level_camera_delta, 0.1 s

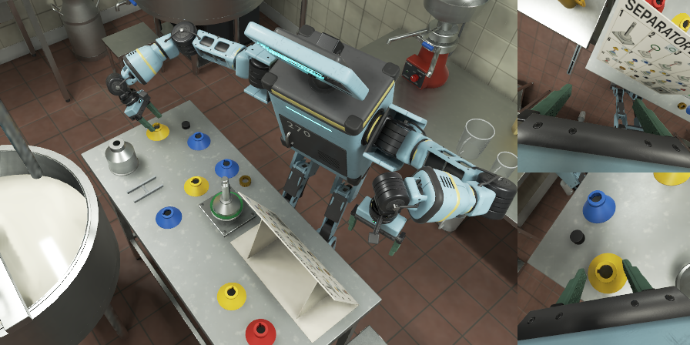R -394 1352 1281, 56 82 -13, -21 -1 -98, 66. L 306 1078 612, 0 100 0, -79 0 61, 110. Base. Camera 1411, 1 79 61, 100 -1 0

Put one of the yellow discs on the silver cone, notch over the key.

R500517501500500500500 L500500500 B500500500
